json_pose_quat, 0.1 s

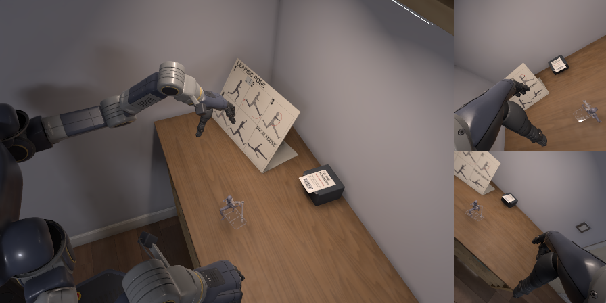R 371 -463 384, 0 0 -100, 100 0 0, 71, tips 15 -12 123, 15 105 124, 6 43 75, -10 40 69, -21 38 64. L 615 -30 377, 0 0 -100, -100 0 0, 96, tips 15 12 123, 21 -106 124, 4 -106 125, -13 -107 122, -28 -104 102. Base. Camera 262 -690 1093, 34 58 -74, 86 -52 -1
{"right": {"position": [0.371, -0.463, 0.384], "rotation": [0.001, -0.707, -0.707, 0.000], "gripper": 0.071, "thumb": [0.015, -0.012, 0.123], "index": [0.015, 0.105, 0.124], "middle": [0.006, 0.043, 0.075], "ring": [-0.010, 0.040, 0.069], "little": [-0.021, 0.038, 0.064]}, "left": {"position": [0.615, -0.030, 0.377], "rotation": [0.000, 0.707, -0.707, -0.002], "gripper": 0.096, "thumb": [0.015, 0.012, 0.123], "index": [0.021, -0.106, 0.124], "middle": [0.004, -0.106, 0.125], "ring": [-0.013, -0.107, 0.122], "little": [-0.028, -0.104, 0.102]}, "base": [0.000, 0.000, 0.000]}

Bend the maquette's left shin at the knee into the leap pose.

{"right": {"position": [0.371, -0.462, 0.384], "gripper": 0.072, "index": [0.016, 0.106, 0.124], "ring": [-0.010, 0.040, 0.066], "little": [-0.021, 0.039, 0.062]}, "left": {"index": [0.020, -0.106, 0.124], "middle": [0.004, -0.101, 0.125], "ring": [-0.013, -0.106, 0.122]}}
